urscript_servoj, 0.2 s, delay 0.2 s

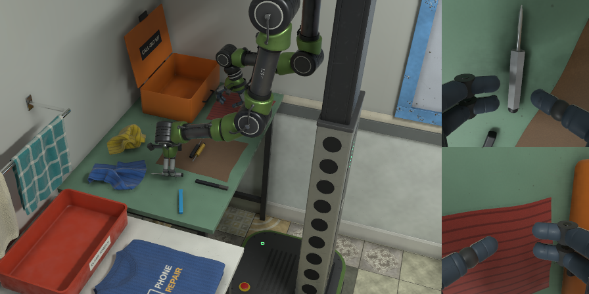R joints 9 -10 94 -4 -108 -10, 381 -269 87, 27 0 -96, 96 1 27, 33, tips 0 -26 129, 12 25 131, -12 25 130. L joints -1 1 70 43 -66 90, 457 150 28, 0 0 -100, 26 -96 0, 30, tips 0 24 129, 12 -23 130, -12 -23 131. Torso joints 829. Base. Camera -278 1647 1401, 27 -75 -60, -94 -34 1
servoj([0.1568, -0.1710, 1.6370, -0.0694, -1.8793, -0.1696]) # right
rq_move(187) # right
set_thumb([0.000, -0.026, 0.129]) # right
set_index([0.012, 0.025, 0.131]) # right
set_middle([-0.012, 0.025, 0.130]) # right
servoj([-0.0097, 0.0207, 1.2229, 0.7435, -1.1455, 1.5634]) # left
rq_move(195) # left
set_thumb([0.000, 0.024, 0.129]) # left
set_index([0.012, -0.023, 0.130]) # left
set_middle([-0.012, -0.023, 0.131]) # left
set_torso([0.829])
set_base([0.000, 0.000, 0.0000])

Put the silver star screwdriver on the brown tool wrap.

servoj([-0.0099, 0.0333, 1.1743, 0.7551, -1.1191, 1.5366]) # left
rq_move(196) # left
set_index([0.012, -0.022, 0.130]) # left
set_middle([-0.012, -0.022, 0.131]) # left
